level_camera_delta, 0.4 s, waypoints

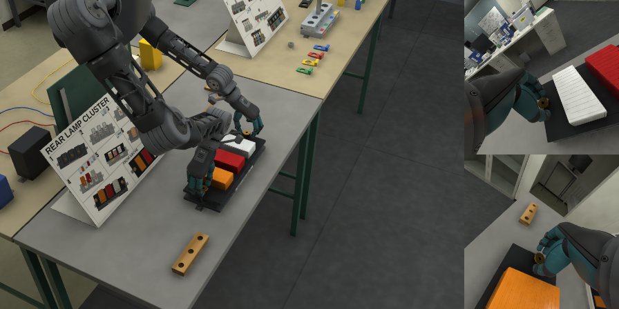R -96 1211 1187, -1 100 1, -54 0 -84, 32, tips 15 23 124, 24 69 125, 6 70 126, -10 40 66. L 46 1213 1464, 0 100 0, -94 0 33, 33, tips 15 -23 124, 24 -70 125, 7 -71 125, -10 -40 66. Base. Camera 1280, 0 67 74, 100 0 0

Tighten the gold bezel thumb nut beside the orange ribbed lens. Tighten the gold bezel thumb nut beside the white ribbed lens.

R500500501500500500491t500505500i500495500m500495500r500500499 L501500500500500500491t500495500i500504500m500505500r500500500 B500500500
